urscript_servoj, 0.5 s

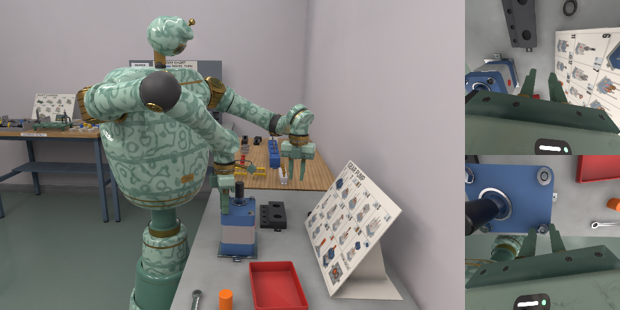R joints 106 6 -126 111 -105 62 -147, 334 -20 166, 0 0 -100, 76 -65 0, 26. L joints 54 43 -48 106 120 -140 -147, 438 247 222, 0 0 -100, 94 34 0, 26. Torso joints 467. Base. Camera 960 -741 621, -61 74 -28, 77 64 0
servoj([1.8581, 0.1094, -2.2025, 1.9353, -1.8242, 1.0837, -2.5674]) # right
rq_move(195) # right
servoj([0.9341, 0.7495, -0.8449, 1.8544, 2.0887, -2.4379, -2.5688]) # left
rq_move(194) # left
set_torso([0.467])
set_base([0.000, 0.000, 0.0000])

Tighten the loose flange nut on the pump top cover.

servoj([1.8519, 0.1148, -2.1956, 1.9355, -1.8324, 1.0944, -2.4714]) # right
rq_move(255) # right
servoj([0.9339, 0.7502, -0.8447, 1.8555, 2.0889, -2.4377, -2.5685]) # left
set_base([0.000, 0.000, -0.0001])
